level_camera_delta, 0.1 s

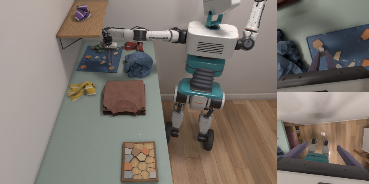R 610 686 1719, 0 100 0, 97 0 -23, 128. L -229 1011 1496, -1 100 -1, -99 0 13, 23. Base. Camera 1060, 0 67 74, 100 0 0

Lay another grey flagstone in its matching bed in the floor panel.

L517488517500538500477
